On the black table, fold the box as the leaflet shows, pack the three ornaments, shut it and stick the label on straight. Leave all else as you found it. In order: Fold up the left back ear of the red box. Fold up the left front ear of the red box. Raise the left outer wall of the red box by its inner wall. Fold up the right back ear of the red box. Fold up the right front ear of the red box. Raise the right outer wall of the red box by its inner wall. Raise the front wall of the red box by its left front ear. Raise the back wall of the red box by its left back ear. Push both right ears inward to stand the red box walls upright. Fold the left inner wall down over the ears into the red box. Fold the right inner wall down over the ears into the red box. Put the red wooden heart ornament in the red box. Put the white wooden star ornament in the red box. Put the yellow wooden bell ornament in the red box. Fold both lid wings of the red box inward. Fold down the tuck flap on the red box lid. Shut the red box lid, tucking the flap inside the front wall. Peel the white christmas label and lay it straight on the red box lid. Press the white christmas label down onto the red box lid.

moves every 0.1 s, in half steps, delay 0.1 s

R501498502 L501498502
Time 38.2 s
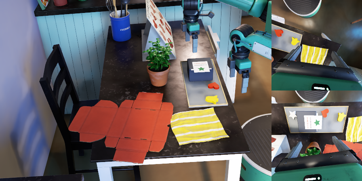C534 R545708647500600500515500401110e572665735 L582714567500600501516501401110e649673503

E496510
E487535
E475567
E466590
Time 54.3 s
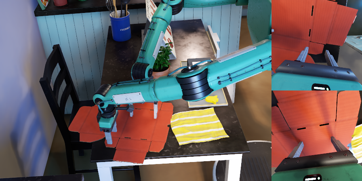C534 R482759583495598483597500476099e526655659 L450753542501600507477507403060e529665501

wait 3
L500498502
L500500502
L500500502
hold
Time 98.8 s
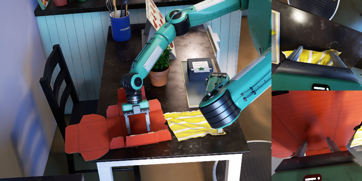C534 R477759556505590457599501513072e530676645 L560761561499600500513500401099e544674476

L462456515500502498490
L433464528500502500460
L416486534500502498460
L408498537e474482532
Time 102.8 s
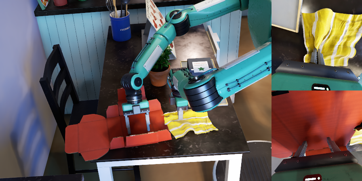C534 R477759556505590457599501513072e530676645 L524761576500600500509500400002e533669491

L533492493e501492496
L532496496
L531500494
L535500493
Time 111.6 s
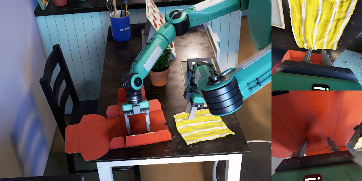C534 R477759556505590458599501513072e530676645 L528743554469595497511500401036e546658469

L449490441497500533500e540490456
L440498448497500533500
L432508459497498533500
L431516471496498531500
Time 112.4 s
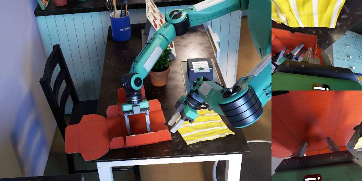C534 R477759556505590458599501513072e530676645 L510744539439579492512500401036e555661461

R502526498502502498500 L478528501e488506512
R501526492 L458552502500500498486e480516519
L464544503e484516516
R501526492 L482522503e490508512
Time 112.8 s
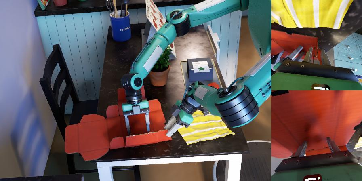C534 R476759556505591458599500513072e531676644 L504751540439579492512500401022e552663464

L494508501
hold
hold
L498500498502500500478
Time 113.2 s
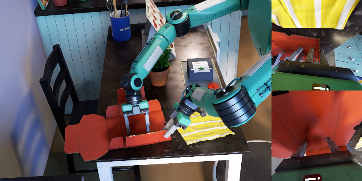C534 R476759556505591458599501513072e530676644 L504752540439579492512500401022e551664465

L498500500
hold
L500502502500500500500
hold
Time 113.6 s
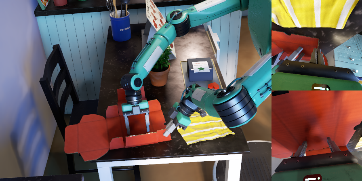C534 R476759556505591458599501513072e530676644 L504752540439579492513500401002e551664464

L496498503
L492494501
L484486500501500496500
L474478500503500490500
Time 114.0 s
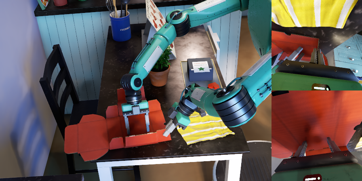C534 R476759556505591458599501512072e530676644 L503752540441580492513499401002e551663465

R508526497500500498500 L462476499504500483500
L453478498505500479500
L445484498505500475500e482464517
L441494496504498471500e473468526
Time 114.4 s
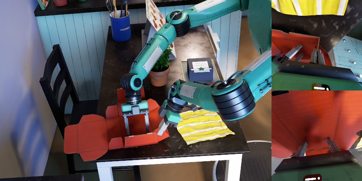C534 R476759555504591458599501512072e530676644 L497749538456589494512500401003e550657465

L439504496504498469500
L443516496504498469500
L449526497504496469500
L455532498504496471500
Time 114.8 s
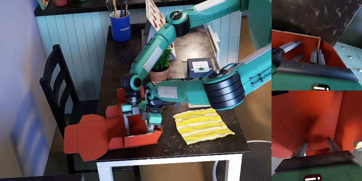C534 R476759555504591458599501512072e530677644 L485751537484599498512500401003e543654473

L464536499503498475500
L474534502501498480500
L492516503
L505498505500498502515e500494500
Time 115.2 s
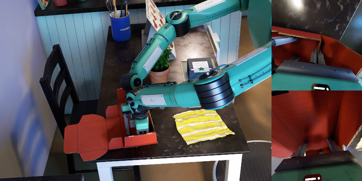C534 R476759555504591458599501512072e530677644 L481756537500600500512500401002e539658479

L507496505e502488498
hold
hold
L504496499500500500508
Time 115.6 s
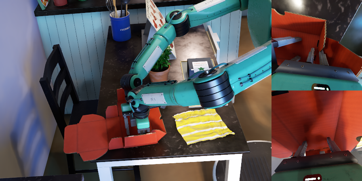C534 R476759555504591458599501512072e531676644 L481755538498600500513500401018e539657478

L512476500498500502500
L514452502499500504500
L495430497502500498500
L466422491502500488510
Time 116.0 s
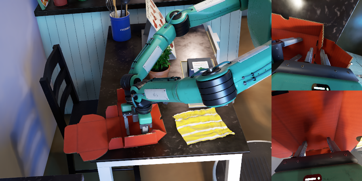C534 R476759555504591458599501512072e530676644 L483748538497600500513500401026e541654476

L436440489501500482500
L416468490501500482500e460502562
L406488489501500482500
L406498489502500484500
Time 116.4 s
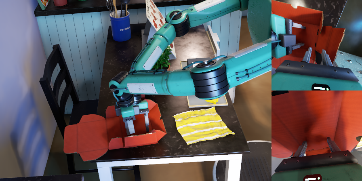C534 R476759555504591458599501512072e530676644 L468737535510600501513500401036e537651482

L422514491502500486500
L438526493501500490500
L449530493499500492500
L469520496499500494500
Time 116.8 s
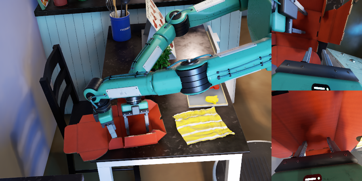C534 R476759555504591458599501512072e530676644 L452740533520598503513501401036e528659502

hold
L500502498
hold
hold
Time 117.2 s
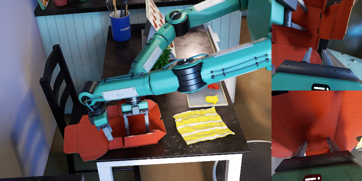C534 R476759555504591458599501512072e530676644 L450742532522597503513500401036e525664511

hold
hold
L502500500
L504500499
hold
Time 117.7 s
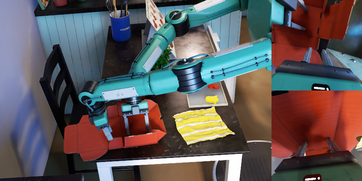C534 R476759555504591458599501512072e530676644 L450742532522597503513500401036e525664511

hold
hold
R503526495502500498500 L508532499
R501526492 L514562498500502502486
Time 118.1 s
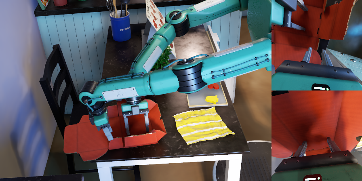C534 R476759555504591458599501512072e530676644 L450742532522597503513500401036e525664510

R499526492 L510554501e501526510
L502528502
L500512502
hold
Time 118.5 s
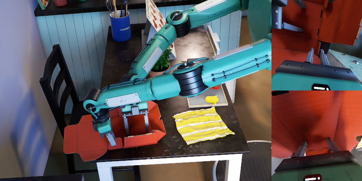C534 R475759555504591458599501512072e531677642 L452751533521598503512500401022e526668511

hold
L500500498500500500478
L500500500
hold
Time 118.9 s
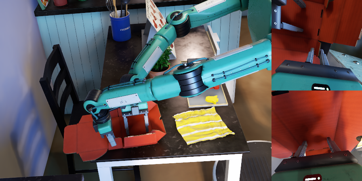C534 R475759555504591458599501512072e531677642 L452752533521598503512500401010e526669511

hold
L500500500500500502500
L504496499498500512500
L510492501496500527500
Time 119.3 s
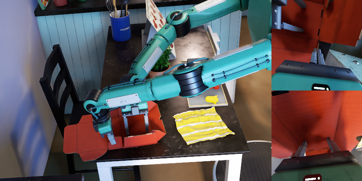C534 R475759555504591458599501512072e531677642 L452752533519598502512500401002e527666507

R503526494500500498500 L514490498497500533500
L516490500498500531500e526460430
L518490499498500529500e522464444
L518492501496500529500e524468452
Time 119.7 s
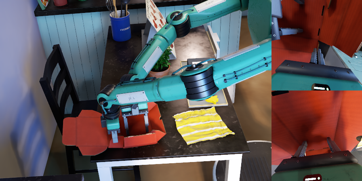C534 R475759555504591458599501512072e531677642 L454750533493600499512500401002e533657489

L518492501496500529500e521472461
L520492501496500529500e520476467
L520494501496500531500e518482469
L520494501496500531500e516488473
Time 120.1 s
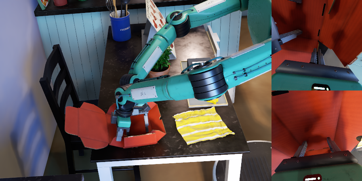C534 R475759555504591458599501512072e531676642 L458748533468595496512500401002e537652481

R503526495 L520496501498500529500e515498476
R504518497 L518496501498500527500e513504480
R502484500 L514496502498500516500e505504489
R501442508
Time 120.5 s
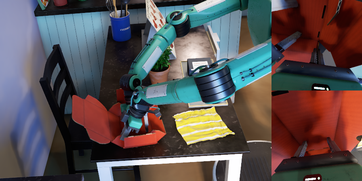C534 R475759555504591458599500512072e531676642 L461748534449586494512500401002e540652477

R498410529506500499500e483438535
R496406555514500502537e481424537
R496416569523500503500e488418532
R493426578529500504500
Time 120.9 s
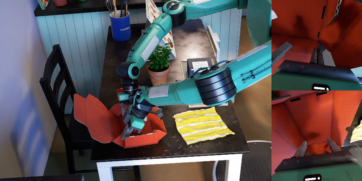C534 R474741562504594465599500512089e527659651 L462747534448585494512500401002e541651476

R490444588533500503500
R490462598535500503500
R490488598535500503500e502466512 L500500502
R492506584531500502500e502482502
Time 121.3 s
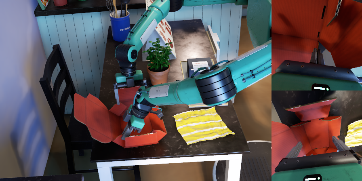C534 R471731581501599489599500511110e526647657 L462748534448585494512500401002e541651476

R497510551518500501500e499496494
Re499504494
hold
R502498502
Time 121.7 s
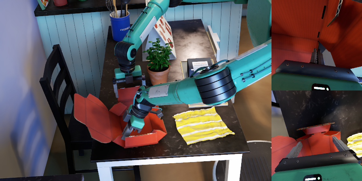C534 R470733590500600500599500511110e527645657 L462748534448585494512500401002e541651476

hold
hold
R504498501
hold
R505498503 L500496502
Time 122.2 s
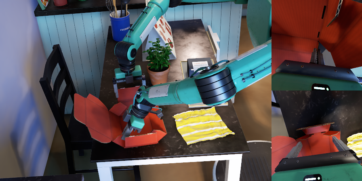C534 R470733590500600500599500511110e527645657 L462748534448585494512500401002e541651476

hold
hold
hold
R503528504500498500500
R505556505500498500490 L502498502
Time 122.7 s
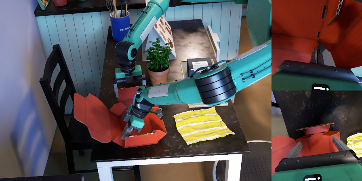C534 R471733590500600500599500512110e526647658 L461747534448585494512500401002e541651476

R505560505 L502500502
R503544504 L502500502500500502522
R505530503e500520486
Re500520486
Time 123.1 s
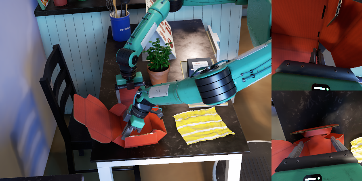C534 R470741591499600500599501512100e526651657 L462747534448585494512501401024e541652476

R507528503502498498500
R507530503 L500494502
R508532501 L512460500503502495500
R510536499501500496481 L526422496511502490526e527456466
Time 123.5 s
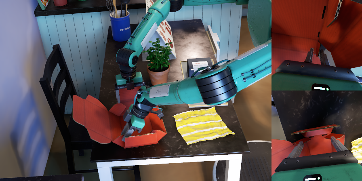C534 R470741591499600500599501512099e526651656 L462747534447585494512501401024e541651476

R512542496 L534414485520504485500e545450449
R512548496501498496460 L537426473525506480500e556462442
R510550497501498496478 L538446452529506478500
R508550497501498496477 L539464436529506478500
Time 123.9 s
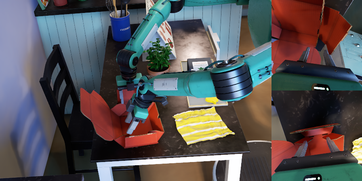C534 R470743590498600500599502512054e526652655 L470729529458590510509515402050e554642462

R506556499 L538482426529506478500
R504552501501498496483 L538492424529506478500
R501556506501498496500 L534512428529508476500
R501534504500500498488 L530532441529508478500
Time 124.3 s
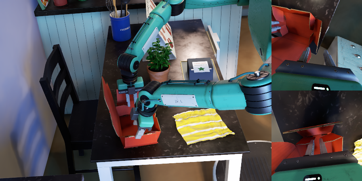C534 R471749589499600500599501512010e527657653 L479726513474591532509535407050e569647450

L518560469525506480500
L503576495520504485500e474540516
L499552508511502490500
L501516506
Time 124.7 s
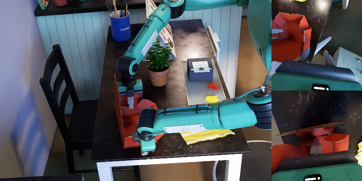C534 R469749589498600500599502512000e527657653 L481739507488587548511550414050e568655450

L502498502500500500500
R513528504
R513526504501498494500
R505514505501496494500
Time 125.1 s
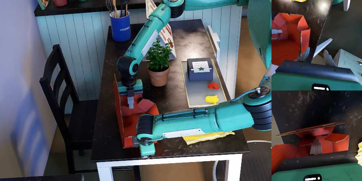C534 R469749589497600500599503512000e527657653 L482740507488586549512550414050e568655450

R497502505501496494510
R490488503503498492507
R488476504502498488515
R492472501504500483500
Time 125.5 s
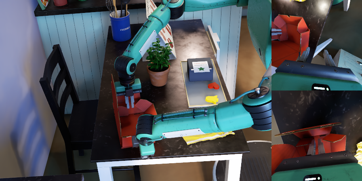C534 R468748589503600501599497514004e527658651 L481740507488586549512550414050e568655450

R496476503504500483531
R500480502501500490500
R503484504499500496523
R511488505e500490498
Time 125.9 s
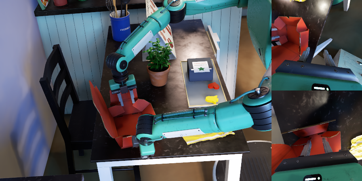C534 R466743589512599502598488514040e527660646 L481740507488586549512550414050e568655450

R521492505500500500523 L502498502
R525494507
R523496507500500500521
R515498504
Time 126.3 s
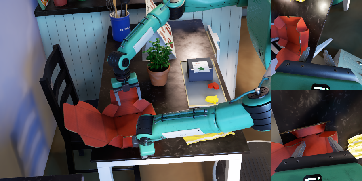C534 R470742590512599502598488514093e527656651 L481740507488586549512550414050e568655450

R506498503
hold
hold
hold
R490486503500494500505
